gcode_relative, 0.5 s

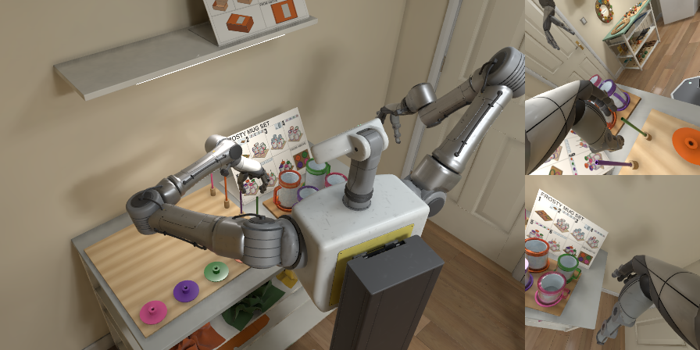R 489 -465 386, 0 0 -100, 100 0 0, 104, tips 9 -10 133, 25 112 135, 7 113 135, -11 113 131. L 551 55 239, 2 -3 -100, 24 97 -2, 48, tips 13 -18 134, 25 -83 136, 7 -82 135, -11 -44 71. Base. Camera -547 536 1320, 69 -33 -64, -42 -91 1

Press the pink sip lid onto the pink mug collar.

T1 G91 G1 X-0.1 Y0.4 Z0.2
T2 G91 G1 X-44.9 Y104.3 Z-12.8 A-0.9 B-0.1 C7.7 S41.6
T2 M100 (thumb) 0.0 0.1 -0.3
T2 M100 (index) 0.0 -0.2 -0.6
T2 M100 (middle) 0.0 0.3 -0.5
T2 M100 (ring) 0.0 0.3 0.3
